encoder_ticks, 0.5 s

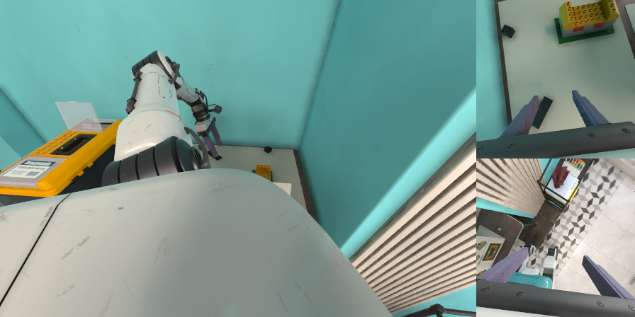R joints 133 39 -97 110 -51 98 -108, 343 -144 419, 0 0 -100, 0 -100 0, 128. L joints 17 101 -80 49 -13 60 -105, 195 765 98, 27 -13 -95, -43 -90 0, 78. Torso joints 378. Base. Head 73 40. Camera 94 82 607, 22 74 -64, 96 -29 0
3566,2491,945,3300,1464,3160,816,128,2243,3199,1137,2607,1906,2734,855,78,378,0,0,2048,2883,2501

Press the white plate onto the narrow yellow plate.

3566,2491,945,3300,1464,3160,816,128,2294,3161,765,2538,2403,2676,900,78,378,0,0,2048,2882,2501
